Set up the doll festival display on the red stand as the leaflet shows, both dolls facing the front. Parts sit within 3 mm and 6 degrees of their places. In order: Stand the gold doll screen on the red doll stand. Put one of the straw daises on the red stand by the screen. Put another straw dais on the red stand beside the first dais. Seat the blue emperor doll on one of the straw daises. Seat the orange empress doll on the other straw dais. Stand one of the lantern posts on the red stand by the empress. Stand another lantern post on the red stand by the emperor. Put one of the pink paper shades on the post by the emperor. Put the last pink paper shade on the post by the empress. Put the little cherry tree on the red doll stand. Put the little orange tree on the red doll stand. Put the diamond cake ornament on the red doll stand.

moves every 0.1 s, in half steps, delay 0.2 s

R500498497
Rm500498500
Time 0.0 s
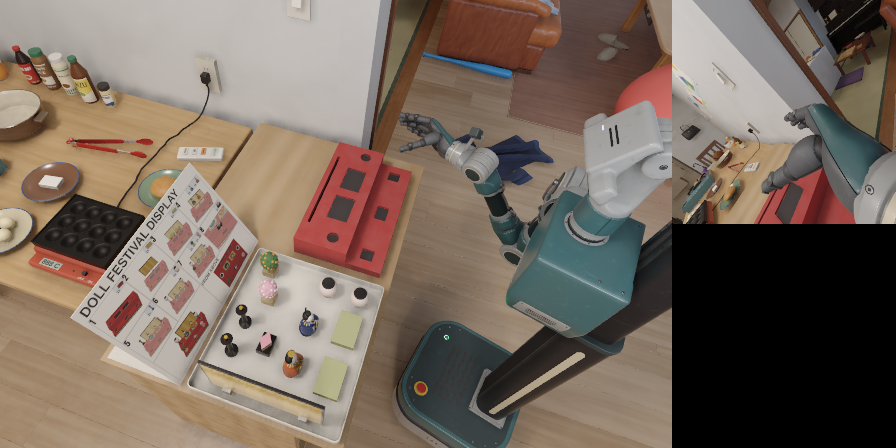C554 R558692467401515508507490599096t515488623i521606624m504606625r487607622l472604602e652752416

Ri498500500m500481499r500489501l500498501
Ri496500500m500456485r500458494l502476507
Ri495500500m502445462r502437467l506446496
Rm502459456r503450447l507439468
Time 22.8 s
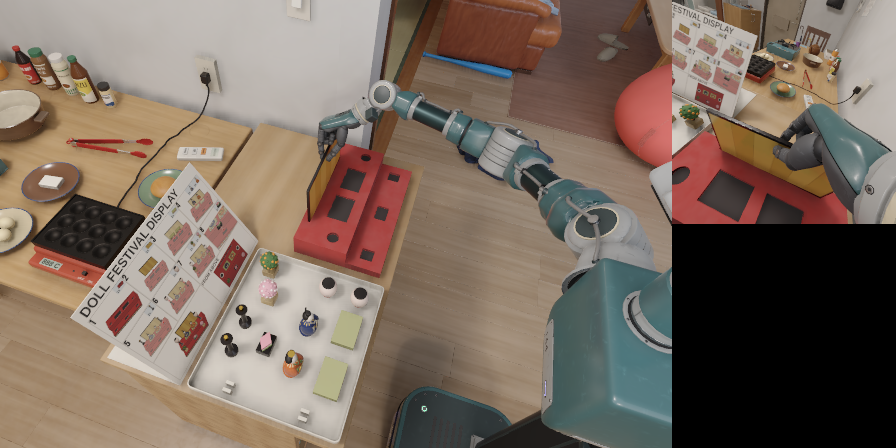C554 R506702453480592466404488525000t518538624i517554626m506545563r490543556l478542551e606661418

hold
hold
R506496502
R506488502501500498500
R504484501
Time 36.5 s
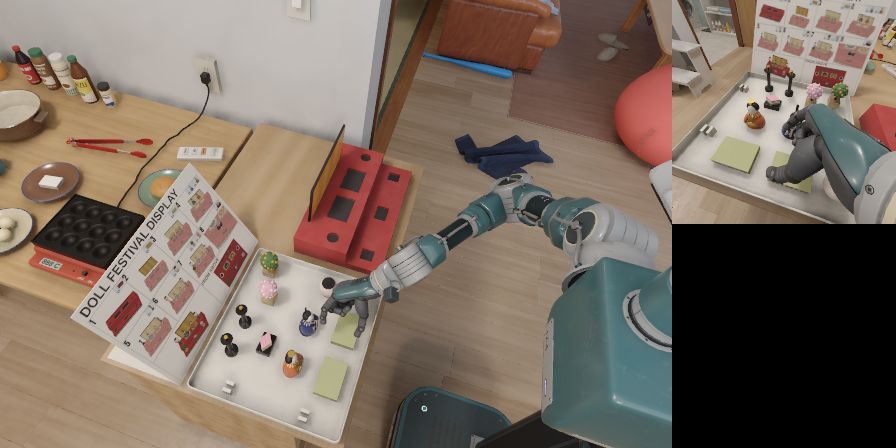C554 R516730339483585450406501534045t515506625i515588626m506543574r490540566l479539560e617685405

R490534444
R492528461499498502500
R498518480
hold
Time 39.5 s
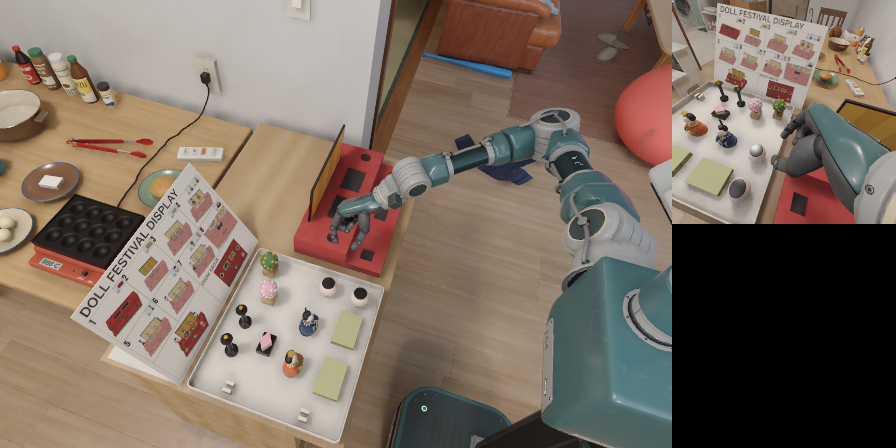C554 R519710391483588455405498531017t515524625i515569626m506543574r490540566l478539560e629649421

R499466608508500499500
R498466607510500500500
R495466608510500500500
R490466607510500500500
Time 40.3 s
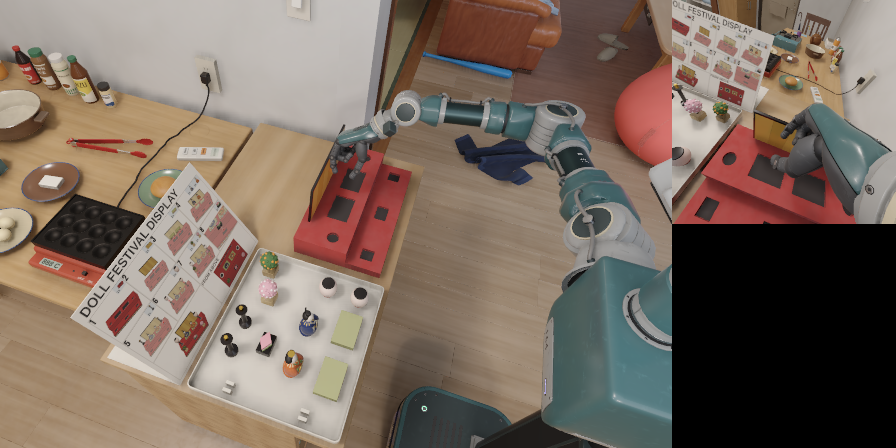C554 R517697436484592465405495531018t515524625i515570626m506543574r490540566l478539560e626647422

R476496550506500499500
R481508531
R490510513
hold
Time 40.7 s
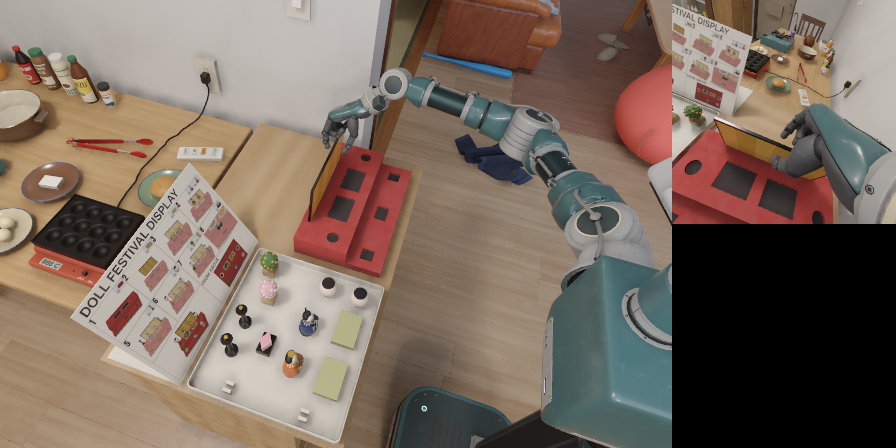C554 R511694453484594468405494531018t515524625i515570626m506543574r490540566l478539560e615651422

hold
hold
hold
R498510493t500503499i500497499
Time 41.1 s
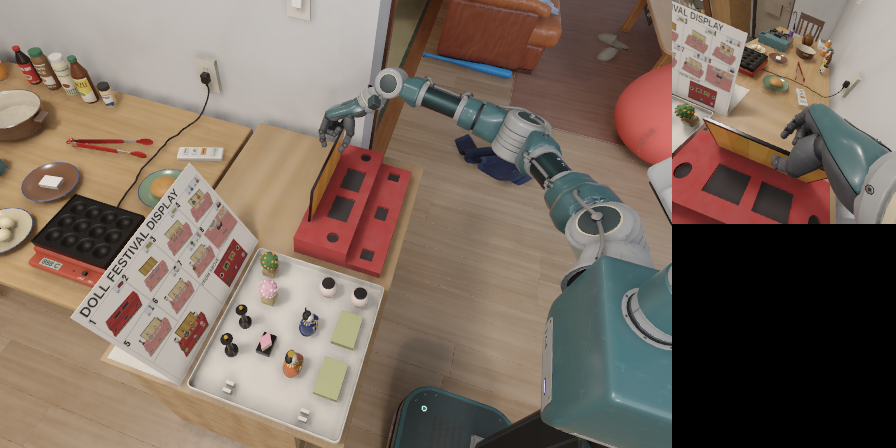C554 R510695455484594469405494531018t515524625i515570626m506543574r490540566l478539560e612652421

R495522491t500509498i501492498m500500499r500500499l500500499
R494532485t500503500i500498500m500500501r500500501l501500500
R494532485t501506499i501495499m500500499r500500499l501500499
R495528486t501510498i501491498m500500497r500500497l501500497
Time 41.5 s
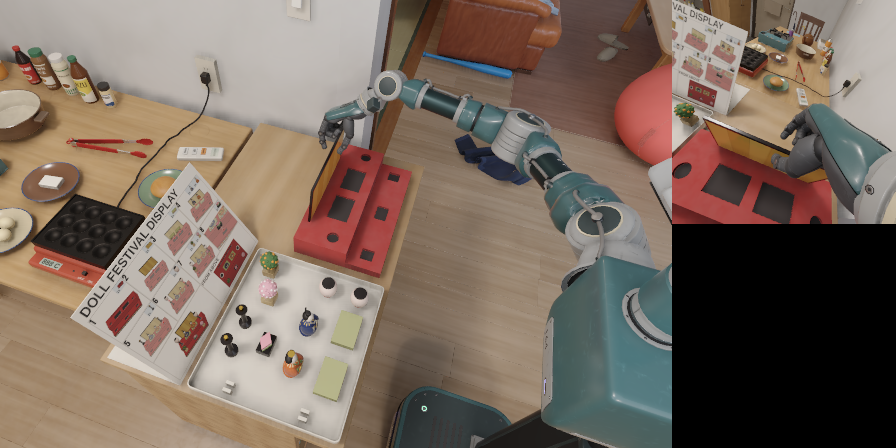C554 R509697454484594469405494531013t515527624i515566625m506543574r490540566l478539559e612653421

R497520490t500499500i499500500m500500501r500500501l500500501
R501512493t499495501i499505501m500500502r500500502
Rr500500502l500500502
R501498496i500503501
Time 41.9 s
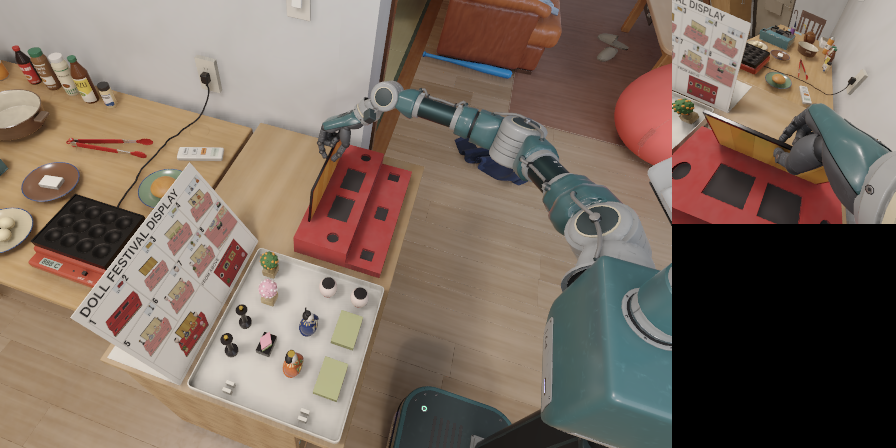C554 R508703452484594469405494531001t516535623i516560624m507543572r490540564l479539558e611656420

hold
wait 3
R501496496
hold
hold
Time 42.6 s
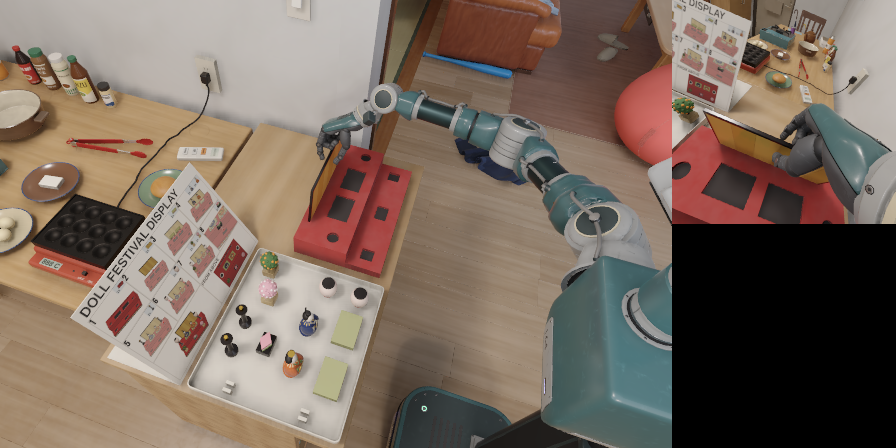C554 R508704452484594469405494531012t515528624i515566625m507543574r490540566l479539560e611656420

hold
Rt500504500i500495500
hold
Rt500504500i500495500
Rt500503500i500494500
Rt500503500
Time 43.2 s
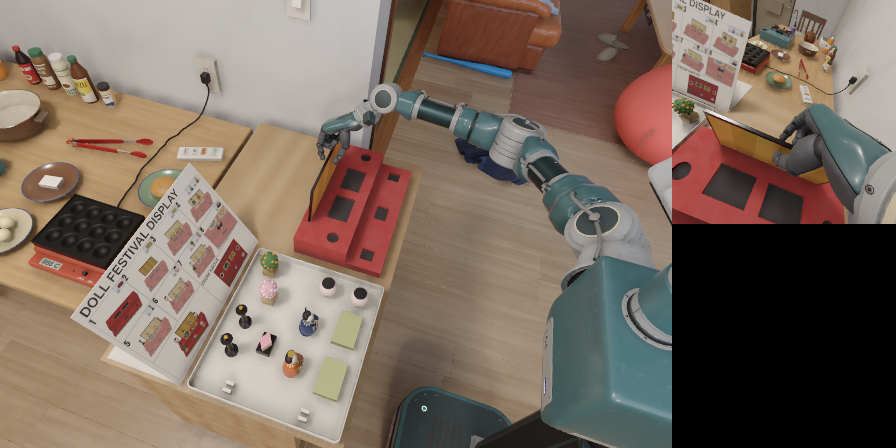C554 R508704452484594469405494531007t515531624i515563626m507543574r490540566l479539560e611656420

Rt500503500i501494500
Rt500504500i501494500
Ri501494499
Rt500500501i500496499
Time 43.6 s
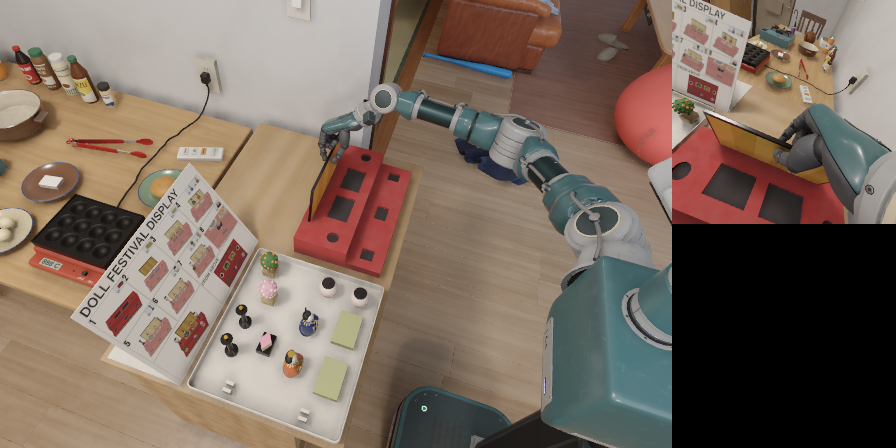C554 R508704452484594469405494531001t515534624i516557626m507543574r490540566l479539560e611656420

Rt501504499i501495498m500500499r500500499l500500499
Rt501509497i502491497m500500497r500500497l500500497
Rt501512496i502489496l501500497
R498498499500500497500t501511496m500500497r500500497
R490498503497500490500t501512496i502488496m500500497r500500497l501501497
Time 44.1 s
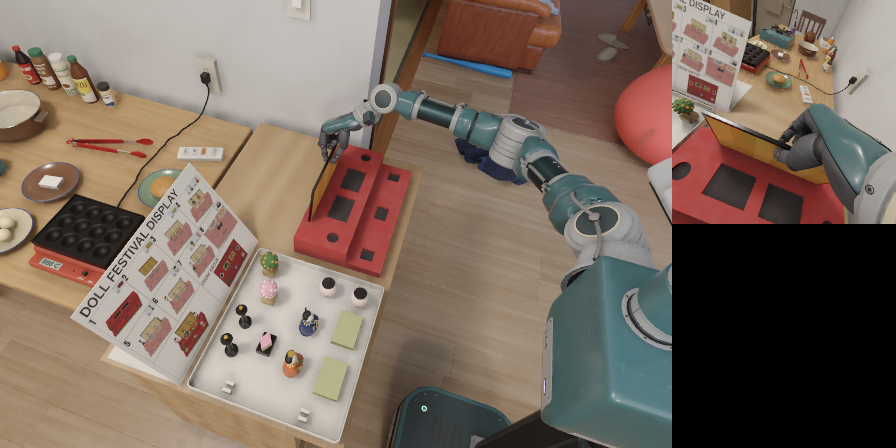C554 R508704452484594469405494531000t515536625i517554626m507543573r490540565l479539559e611656420

R486496502496500489500t501511496m500500497
Rm500500497r500500497l500500498
Rm500500497r500500497l500500498
hold
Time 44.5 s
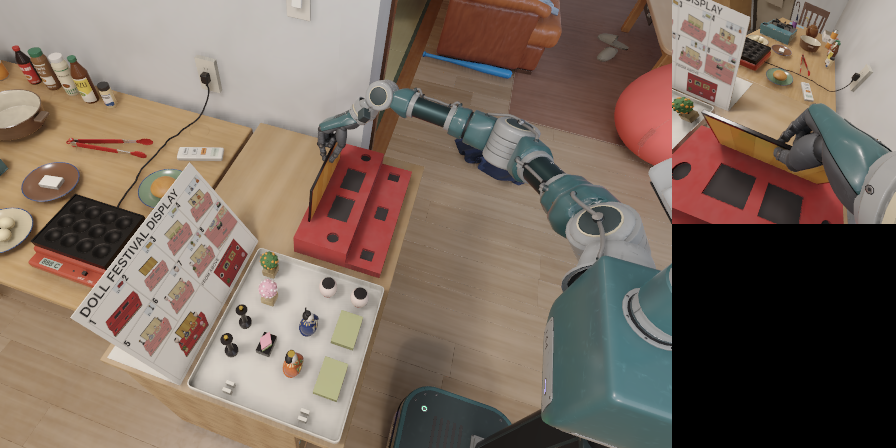C554 R506704453489594468405499531000t516536624i518553626m507543569r490540561l479540555e606656420

R502498497m500500497r500501498l500501498
Rt500509497i500491497
Rt500503499i500497499m500500501r500500501l500500501
Rt500499500i500501500
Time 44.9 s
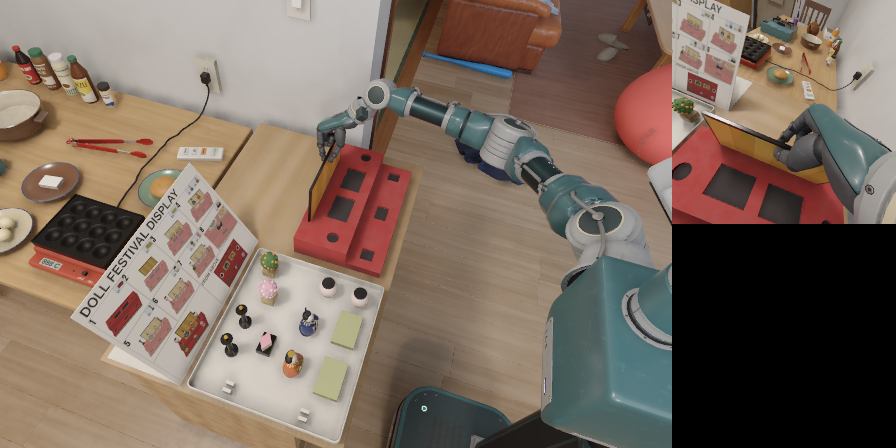C554 R506704453489594467405500531000t516536624i518553626m507544566r490540558l479540553e606656420

Rt500499500
Rt500498500i500502500
Rt500498500i500502500
Rt500495500i500507500m500500501r500500501l500499501
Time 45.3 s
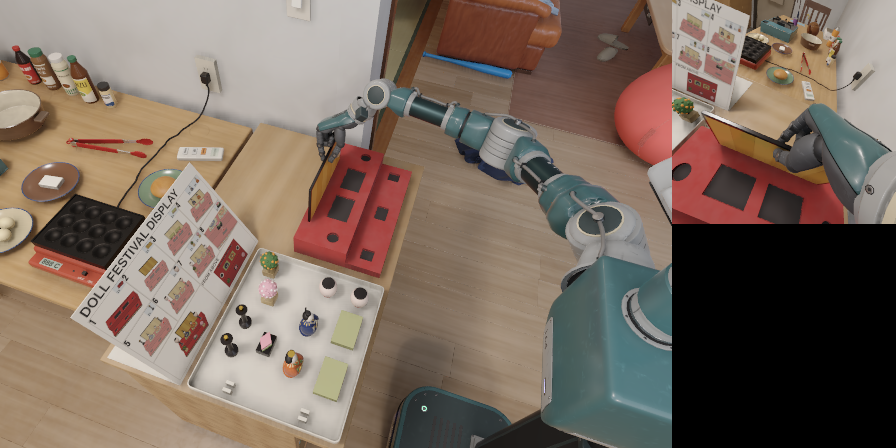C554 R506704453489594467405500531000t515534624i517554626m507544567r490540559l478540554e606656420

R501494498t500490500i499513500m500500504r500500503l500500502
R503490500t500492500i498512499m500500505r500500504l500500502
R504482501t500496500m500500505r500500504l500500502
R505476504m500500502r500501503
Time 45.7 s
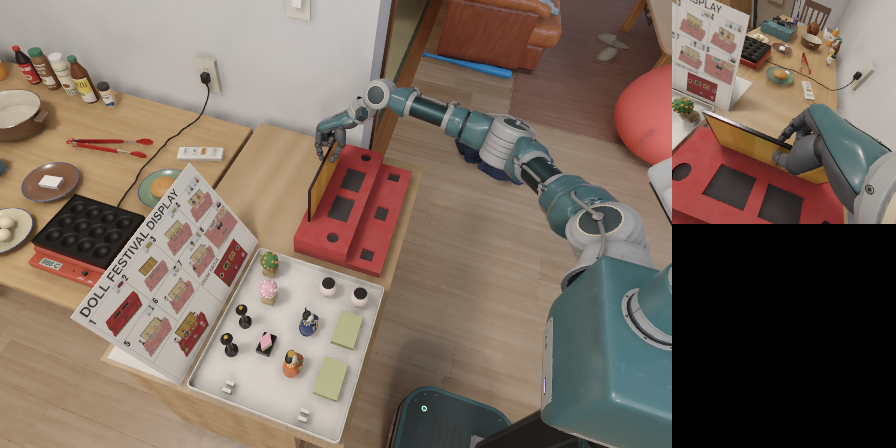C554 R506704453489594467405500531008t515529624i517561626m507543568r491540561l478540555e605656420

R505468506t500501500m500500502r500500502l500500502
R505464509r500500502
R507464508l500500502
R505466506l501499502
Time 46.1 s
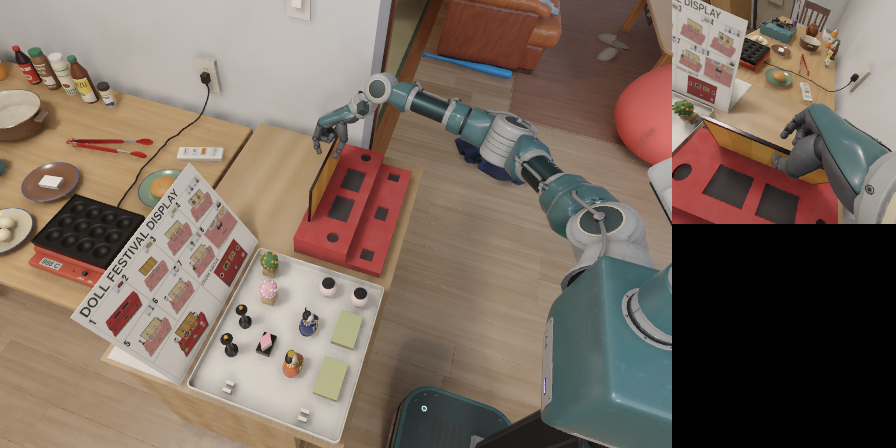C554 R506700454489594467405500531016t515525624i515569625m507543573r491540565l478540557e605654420

R505478504i500499500
hold
hold
hold
